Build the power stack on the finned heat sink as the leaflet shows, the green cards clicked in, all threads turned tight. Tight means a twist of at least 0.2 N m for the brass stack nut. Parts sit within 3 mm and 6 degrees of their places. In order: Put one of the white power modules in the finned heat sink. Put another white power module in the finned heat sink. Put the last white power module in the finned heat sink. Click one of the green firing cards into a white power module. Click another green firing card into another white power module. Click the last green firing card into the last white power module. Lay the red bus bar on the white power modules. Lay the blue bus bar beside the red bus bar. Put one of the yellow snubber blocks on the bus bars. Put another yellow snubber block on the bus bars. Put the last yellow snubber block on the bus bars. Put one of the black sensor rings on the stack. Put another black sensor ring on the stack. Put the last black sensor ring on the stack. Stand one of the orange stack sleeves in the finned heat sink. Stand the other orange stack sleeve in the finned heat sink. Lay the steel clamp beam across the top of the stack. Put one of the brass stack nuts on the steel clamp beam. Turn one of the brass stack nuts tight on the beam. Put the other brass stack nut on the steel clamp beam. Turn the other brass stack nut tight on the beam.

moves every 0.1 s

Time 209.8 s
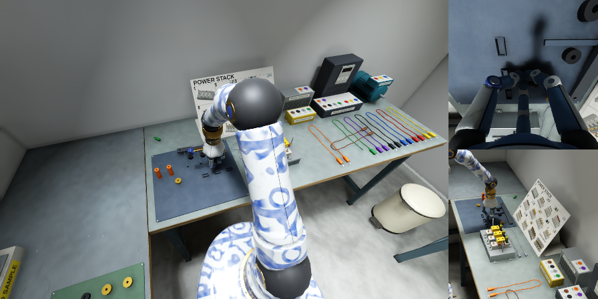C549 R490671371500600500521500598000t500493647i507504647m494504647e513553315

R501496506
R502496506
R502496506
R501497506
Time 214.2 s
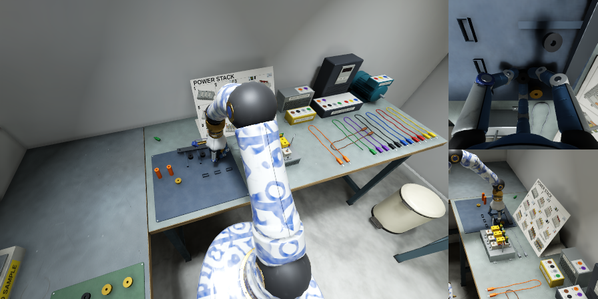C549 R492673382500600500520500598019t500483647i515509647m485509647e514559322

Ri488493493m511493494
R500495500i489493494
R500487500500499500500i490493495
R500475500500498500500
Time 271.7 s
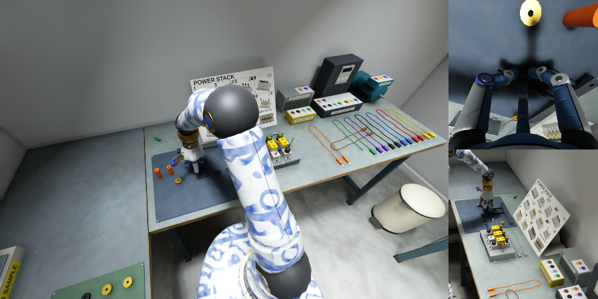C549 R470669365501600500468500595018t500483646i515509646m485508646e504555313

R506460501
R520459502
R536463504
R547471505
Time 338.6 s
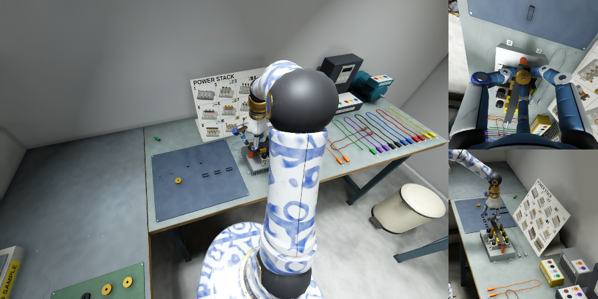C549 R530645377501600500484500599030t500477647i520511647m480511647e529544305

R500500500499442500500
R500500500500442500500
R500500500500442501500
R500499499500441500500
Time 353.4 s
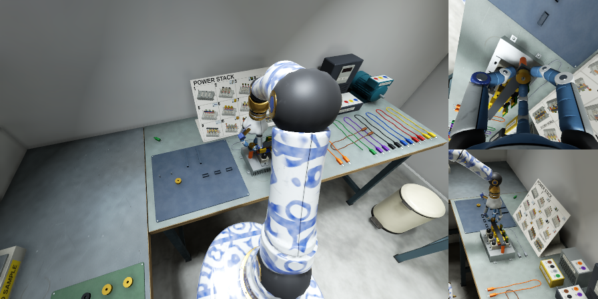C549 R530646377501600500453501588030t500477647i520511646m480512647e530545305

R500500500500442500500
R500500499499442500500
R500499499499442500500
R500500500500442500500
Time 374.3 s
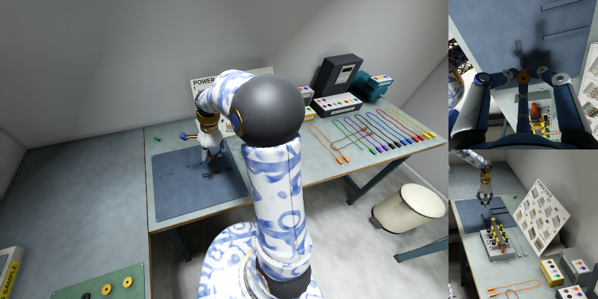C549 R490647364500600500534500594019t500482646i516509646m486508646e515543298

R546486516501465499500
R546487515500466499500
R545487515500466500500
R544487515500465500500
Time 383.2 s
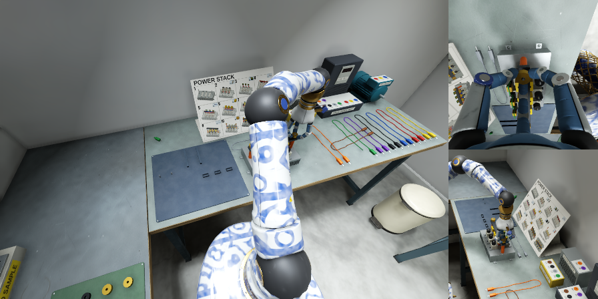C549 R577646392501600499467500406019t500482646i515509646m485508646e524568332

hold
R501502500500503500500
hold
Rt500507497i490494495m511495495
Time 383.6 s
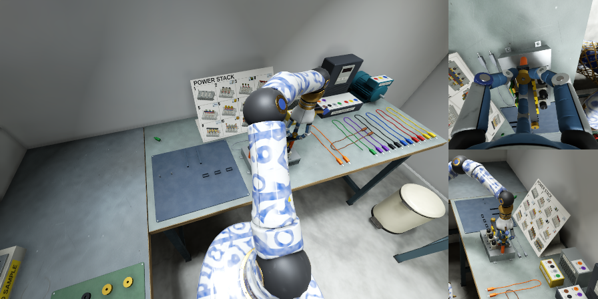C549 R577646392501600500462500408019t500482646i515509646m485508646e523568333

R501501500499498500500t500502499i496498498m504498498
R501500500499494500500t500499500i501500500m499500500
R501501500500485500500t500499500i501500500m499501500
R501501500500475500500t500498500i502500500m499501500
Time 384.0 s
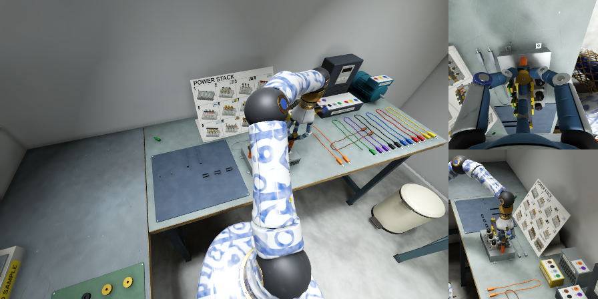C549 R577646392501600499476499403023t500480646i517510646m482509647e524568333

R501500500500459500500t500497500i502501500m499501500e505496497
R501499500500446500500i502501500m500501499
R500499500500440500500t500499500m500501499
R500499500500439500500
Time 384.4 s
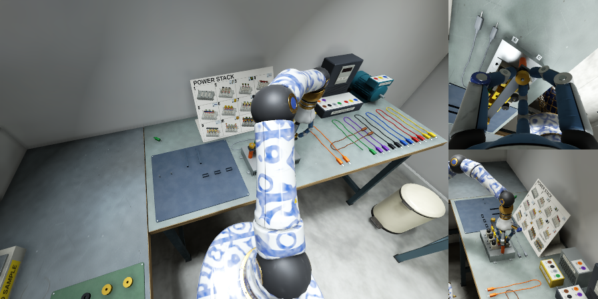C549 R578646392501600499549498413027t500478646i519511646m482510646e527565331

R500499500500438500500
R500500500500438501500
R500500500500438501500m498501500
R500499500500439500500t500499500i501500500
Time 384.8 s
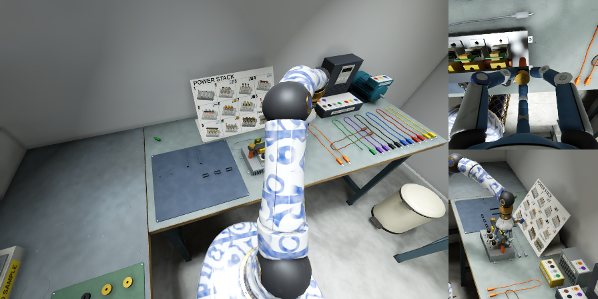C549 R578646392501600499599499483027t500478646i519511646m481511646e532562328

R500499500500439500500
R500499500500438500500
R500500500500438501500i501501501
R499500499500438501500
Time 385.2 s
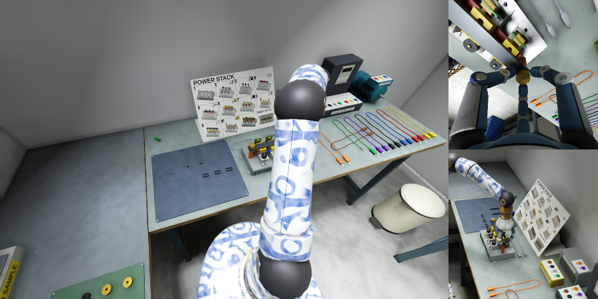C549 R577646392501600499575500566030t500477646i520511646m480511646e538559325

R500500500500439500500
R500500500500439500500
R500499500499438500500
R500499500499438500500
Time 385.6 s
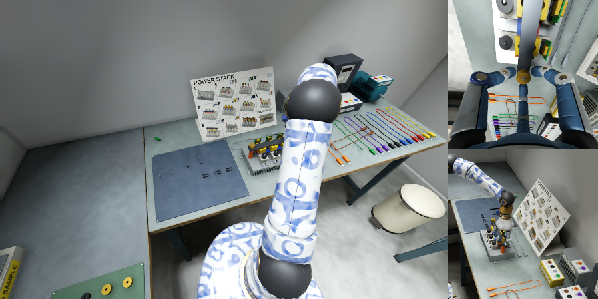C549 R577646392501600499496501600030t500477646i520512647m480511646e543558323

R500500500500438500500
R500500500500439500500
R500499499500439500500e509499496
R500499500500438500500
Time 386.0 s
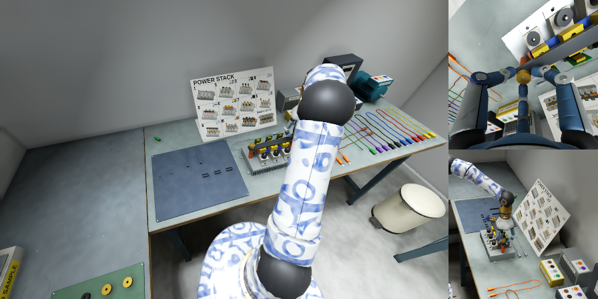C549 R577646392501600499428501569030t500477646i520512647m480511646e547557321

R500500500499438500500
R501500500499439500500
R500500500499439500500
R500499499500438501500
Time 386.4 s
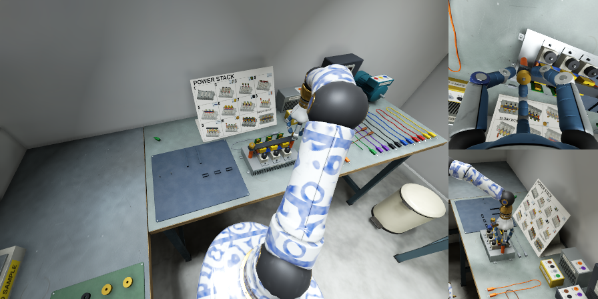C549 R577645392501600499403501477030t500477646i520512647m480511646e552557319

R500499499500438501500
R500500500500443500500
R500500500500463500500
R500500500500485500500
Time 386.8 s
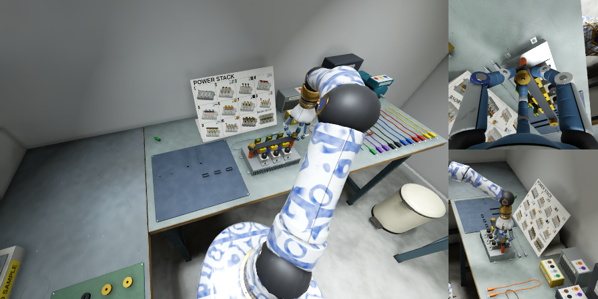C549 R578645392501600499437500422030t500477646i520512647m480511646e557557318

hold
hold
R500500500500502500500t500502501i497498500m502499501
R500500500500503500500t500504501i495497500m504498501
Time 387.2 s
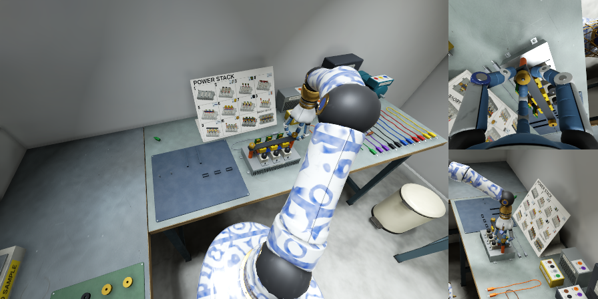C549 R578645392501600499437500423028t500478647i519511647m480511647e557557318

R500500501500509500500t500504500m504498500
R500500501500517500500t500506500i495497500m505497500
R500500500500529500500t500506500i499499500m501499500
R500500500500539500500
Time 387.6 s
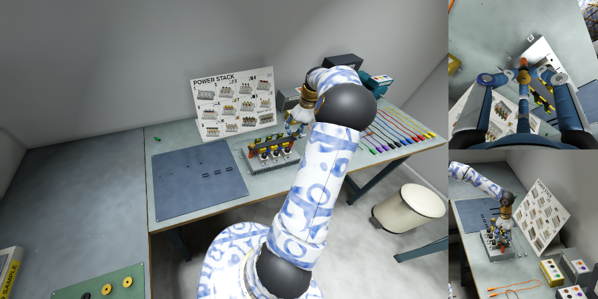C549 R578645392501600499416500446022t500483648i517509648m483511648e556557318

R500500500500549500500t500503498i492497497m507495497
R500500500500555500500t500507495i487494493m512492493
R499500500500558500500t500510494i482491491m516489491
R500500500500559499500i483492491
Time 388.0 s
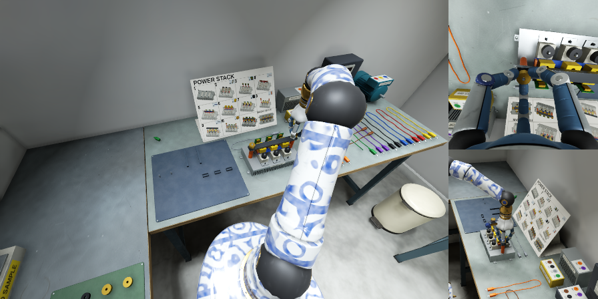C549 R577646392501600499402501521019t500483646i517508647m485510647e552557320

R500500500500559499500m514491492
R500500501501559500500i483494492
R500500501501559500500e486501506
R500500501500559500500
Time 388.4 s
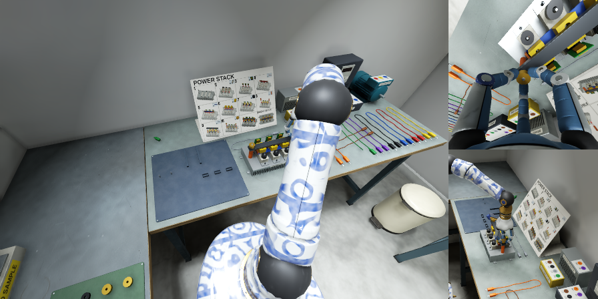C549 R577646392501600499451501587019t500483646i517508647m485510647e547557321

R500500501500559500500
R501500501500559500500
R501500501500560499500
R501500501500560499500
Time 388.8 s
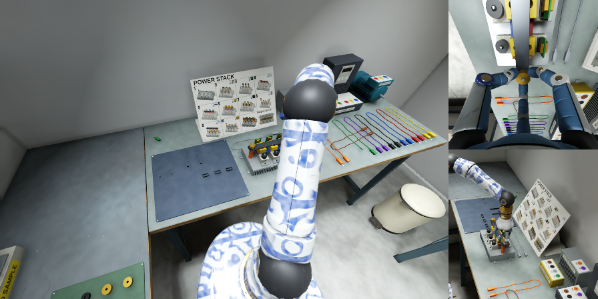C549 R577646392501600499533501594019t500483646i516508647m484509646e542558324

R501500500500559499500
R501500500501559500500
R501500500501559500500
R501500500500559500500
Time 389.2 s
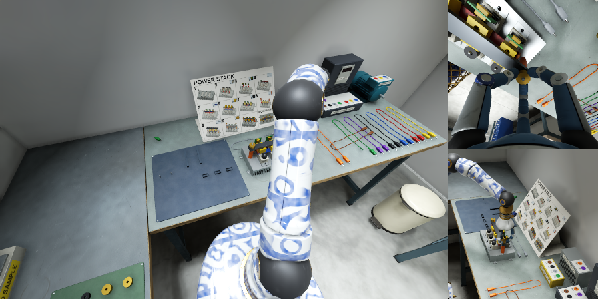C549 R577646392501600499593500538019t500483646i516508647m484509646e537559325

R500501500500559500500
R500501500500559499500
R501501500500559499500e485508508
R500501500500559500500
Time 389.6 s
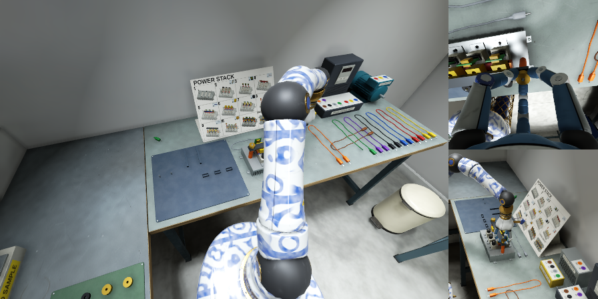C549 R578646392501600499590499456019t500483646i516508647m484509647e532562328

R500501500500559500500
R500501500500559500500
R500501500500559500500
R500501500500559500500
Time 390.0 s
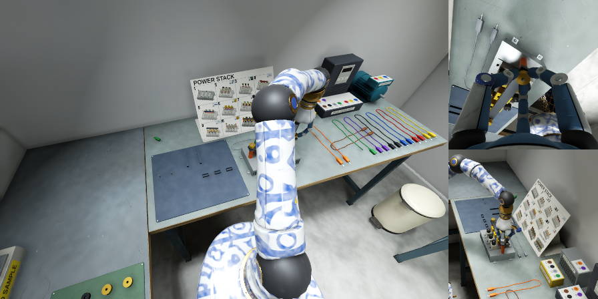C549 R578646392501600499526499403019t500483646i516508647m484509647e527565331

R500501500500559500500
R500501500500555500500
R499501500499536500500e491509506
hold
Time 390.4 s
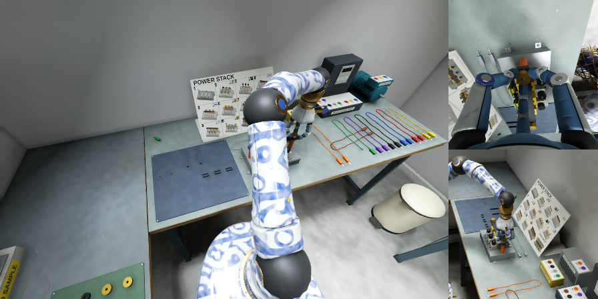C549 R578646392501600499464499407019t500483646i516508647m484509646e523569333

R499501500500502500500
hold
hold
R500501500500498500500t500508497i488495495m511494495
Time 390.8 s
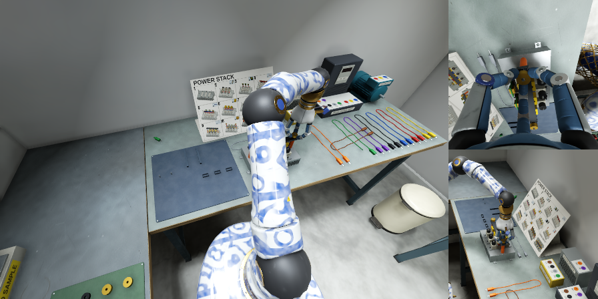C549 R578646392501600499463500407019t500483646i516508647m484509646e523569333

R500501500500494500500t500503499i496498499m504498499
R500501500500485500500t500499500i501500500m499500500
R500501500500474500500t500499500i501501500m499501500
R499501500499458500500t500498500i502501500m499501500
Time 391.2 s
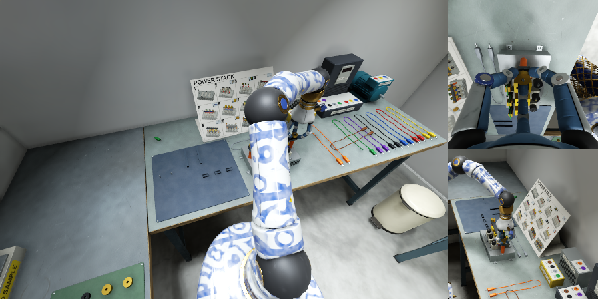C549 R578646392501600499489499401023t500481647i517509647m482510647e524568332

R499500500500445500500t500498500m499502500
R500499500500439501500t500497499i503501499m497502499
R500499500500439501500m498501499
R501499500500439500500
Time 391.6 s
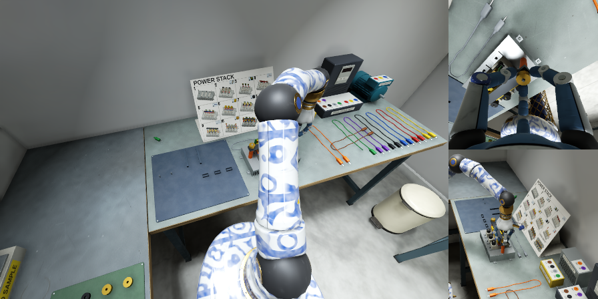C549 R577646392501600499568499427028t500478646i520510646m480511646e529564330

R500499500500439500500t500499500i501501500
R500500500500438500500
R500500500500438500500
R501500499500439500500i500501500
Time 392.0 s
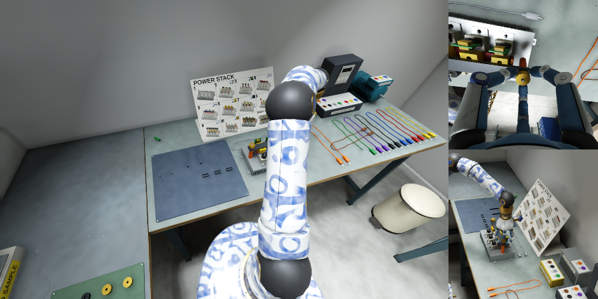C549 R577646392501600499600499507029t500478646i520511646m480511646e534561327

R500499500500439500500e510496495
R500499500500439501500
R500499500499439501500
R501499500500439500500
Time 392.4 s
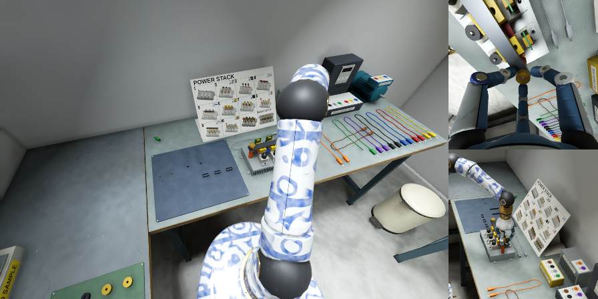C549 R577646392501600499558500581030t500478646i520512646m480511646e539559325

R500500500500438500500
R500500500500438500500
R500499500499439500500
R500499500499439500500
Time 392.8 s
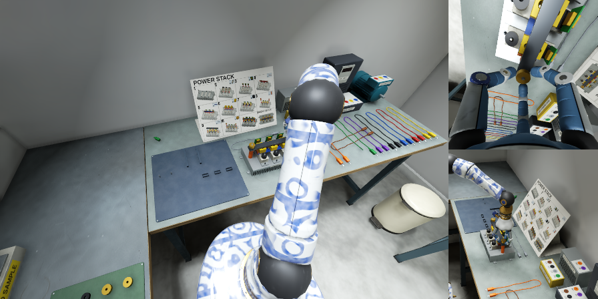C549 R577646392501600499474501597030t500478646i520512646m480511646e544558322

R500500499500439500500
R501500499500439501500
R500500500500438500500
R500500500500438500500
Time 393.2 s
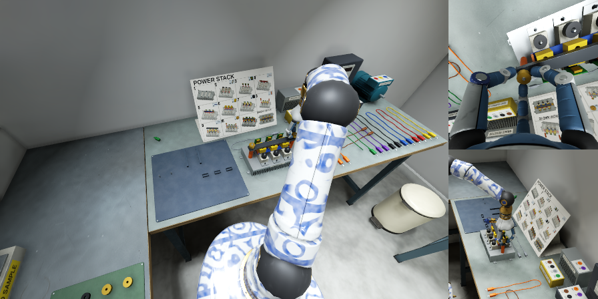C549 R577646392501600499409501541030t500478646i520512646m480511646e549557320

R500500500499439500500
R501499500499439500500
R500500500500439500500
R500500499500439500500
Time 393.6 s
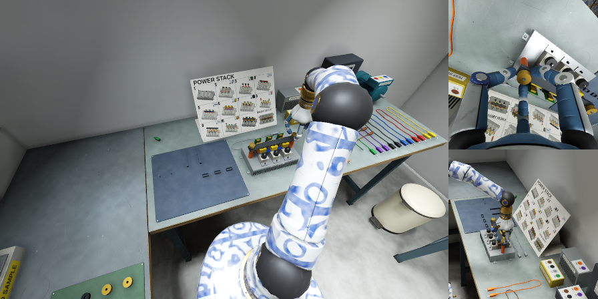C549 R577646392501600499410501456030t500478646i520512646m480511646e554557319

R500499499500443500500
R500499500500463500500
R500500500500485500500
hold
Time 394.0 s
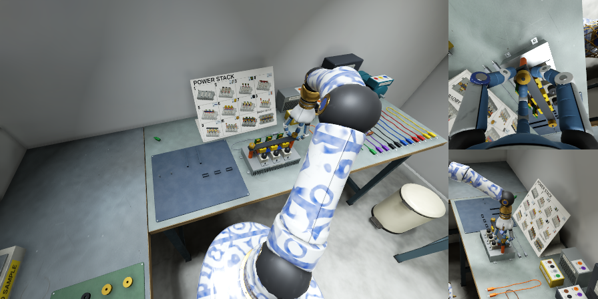C549 R577646392501600499438500422030t500478646i520512646m480511646e557557318

hold
R500500500500502500500t500501500i498499500m502499500
R500500500500503500500t500503500i496498500m503498500
R500500500500509500500
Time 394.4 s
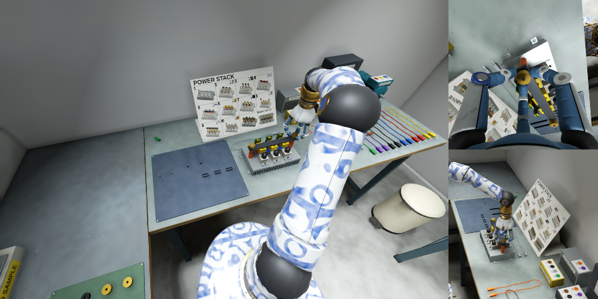C549 R577646392501600499435500424025t500479646i518510646m482510646e557557318

R500499500500517500500t500503500i496498500m503498500
R499499500500529500500t500503500i496498500m500501500
R499500500500539500500t500504501i498499500e489499504
R500500500500549500500t500501500i496499498m503498499
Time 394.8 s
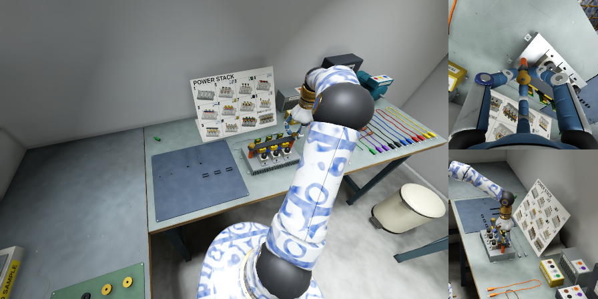C549 R577646392501600499408501460022t500482647i517508647m482511646e554557319

R499500501501555500500t500504498i491497496m508495497
R499500501501558500500t500508495i485494492m513492494
R500500501500559500500t500509495i484494492
R500500501500559500500
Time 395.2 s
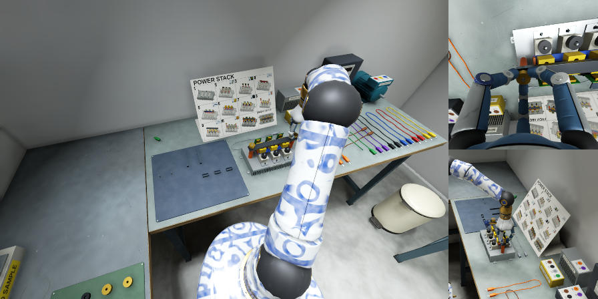C549 R577646392501600499409501541019t500483645i516507646m484510646e550557320

R500500501500559500500i484496493
R500500501500559500500
R500500501500559499500
R501500501500559499500
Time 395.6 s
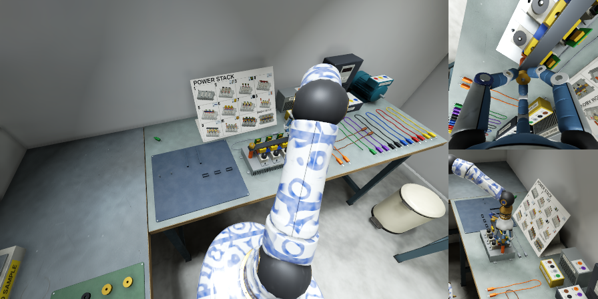C549 R577646392501600499471502596019t500483645i516507646m484509646e545557322

R501500501501559500500
R501500501501559500500
R501500501500559500500
R501500501500559500500e486505508
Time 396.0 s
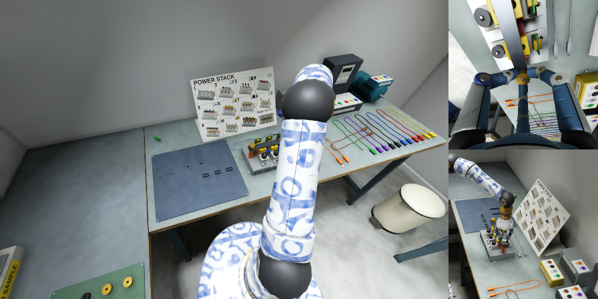C549 R577646392501600499552501585019t500483646i515507646m484509646e541558324

R501500500500559500500i485498493m512494494
R501500500500559499500
R502500500500559499500
R501500500500559500500
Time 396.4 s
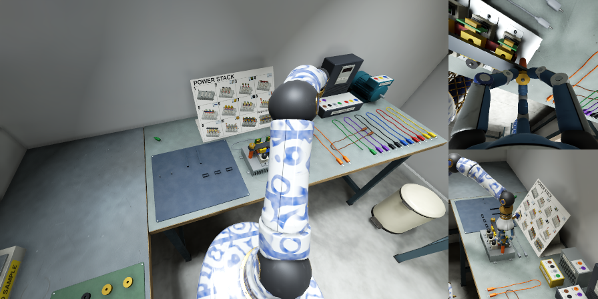C549 R577646392501600499598499518019t500483645i515507646m483509646e535560326

R501501499500559500500
R501501499500559500500
R501501499500559500500
R501501499500559500500
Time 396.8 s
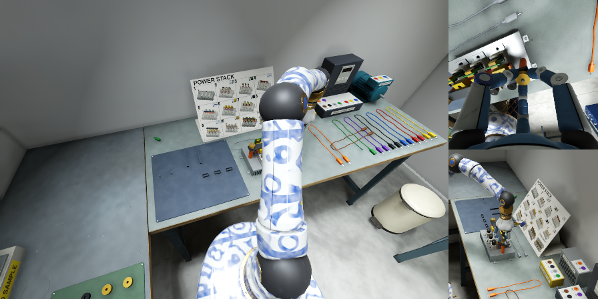C549 R578646392501600499579499438019t500483645i515508646m483509646e531563329

R500501499500559499500
R500501499500559499500m514495494e486510508
R500501499500559500500
R500501500500558500500
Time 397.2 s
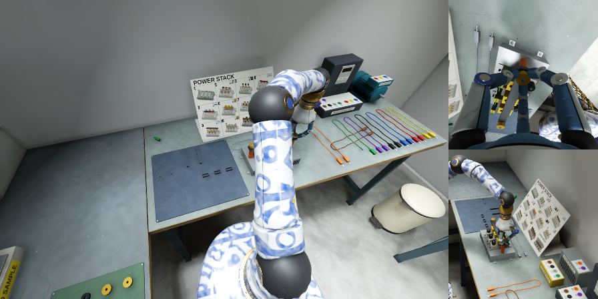C549 R578646392501600499506499400019t500483645i515508646m483510646e526566331

R500501500500555500500
R500501500500535500500
R500501500500514500500
hold
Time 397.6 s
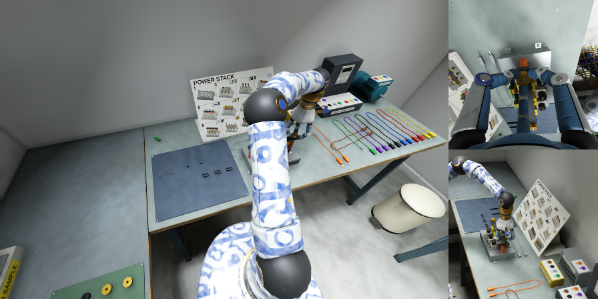C549 R578646392501600499464500407019t500484645i515508646m484510646e523569333

hold
R499501500500497500500t500505497i489497495m511495495
R499501500500494500500t500502500i496499499m504498499
R499501500500485500500t500499500i501500500m499500500
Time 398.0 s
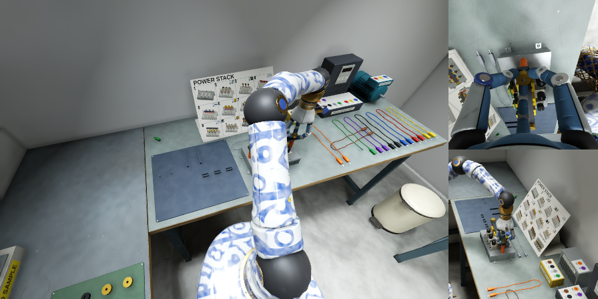C549 R578646392501600499469500405020t500483645i516508646m483509646e523568333

R500501500500474500500t500499500i501501500m499501500
R500501500500458500500t500498500i501501500m499502500
R500500500500446500500i501501500m499502500
R499499500500440500500e509492495
